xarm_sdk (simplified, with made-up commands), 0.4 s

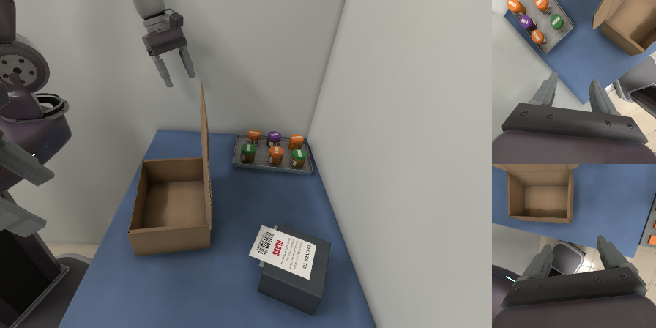R 342 -39 226, 30 30 -91, 66 -75 -2, 84. L 300 434 232, 36 1 -93, -55 -81 -22, 61. Base. Camera 666 -186 497, -18 76 -62, 95 30 8
right.set_servo_cartesian([341.9, -39.3, 226.3, -178.5, -25.1, 40.9])
right.set_gripper_position(760)
left.set_servo_cartesian([300.1, 434.1, 232.4, -166.7, -16.4, -38.2])
left.set_gripper_position(552)
base.move(0.0, 0.0, 0.0)

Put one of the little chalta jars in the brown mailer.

right.set_servo_cartesian([366.2, -38.5, 229.9, -207.6, -22.9, 79.1])
left.set_servo_cartesian([347.2, 479.5, 208.5, -157.3, 4.3, -66.3])
base.move(-0.1, -0.1, 0.0)
